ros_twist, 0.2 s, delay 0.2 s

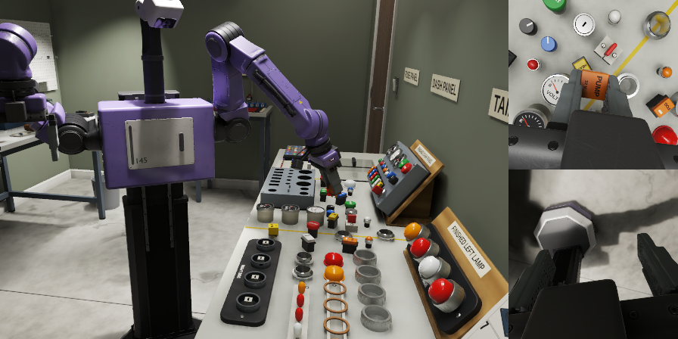R 431 -310 304, 0 0 -100, 0 -100 0, 94. L 374 456 134, -1 42 -91, 100 0 -1, 27. Base. Camera 1339 -161 520, -89 34 -29, 35 94 1

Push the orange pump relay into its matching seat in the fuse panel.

right_twist: {linear: {x: 0.000, y: 0.000, z: 0.000}, angular: {x: 0.00, y: 0.00, z: 0.00}}
right_gripper: {position: 0.094}
left_twist: {linear: {x: 0.003, y: 0.000, z: -0.001}, angular: {x: 0.00, y: 0.00, z: 0.00}}
left_gripper: {position: 0.000}
cmd_vel: {linear: {x: -0.097, y: -0.002}, angular: {z: 0.24}}
